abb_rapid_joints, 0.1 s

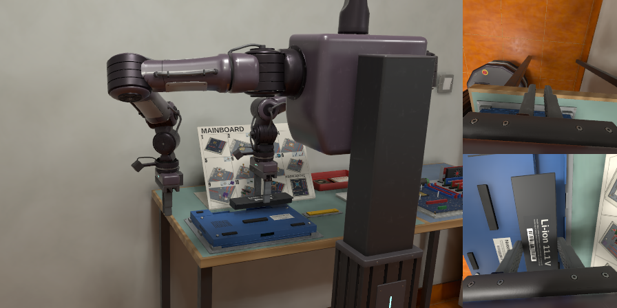R joints 84 0 -109 87 -71 -5 87, 389 65 79, 0 -1 -100, 100 0 0, 57. L joints 84 82 -111 112 -65 -11 28, 356 387 78, 0 0 -100, 100 0 0, 14. Torso joints 802. Base. Camera -911 690 570, 90 -36 -24, -36 -93 2
T_ROB_R: MoveAbsJ [84.0,-0.4,-109.3,86.8,-70.7,-5.0,87.2], vmax, fine, tool0;
T_ROB_R: g_MoveTo 57.1;
T_ROB_L: MoveAbsJ [84.3,81.7,-111.4,111.7,-64.8,-10.7,27.7], vmax, fine, tool0;
T_ROB_L: g_MoveTo 13.7;
Set_torso [801.7];
Set_base [0.0,0.0,0.0];

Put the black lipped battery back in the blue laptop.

T_ROB_R: MoveAbsJ [83.3,-8.4,-108.6,75.5,-71.2,-2.5,84.5], vmax, fine, tool0;
T_ROB_R: g_MoveTo 47.2;
T_ROB_L: MoveAbsJ [84.3,81.7,-111.4,111.8,-64.8,-10.8,27.8], vmax, fine, tool0;
Set_base [0.0,-0.1,0.0];
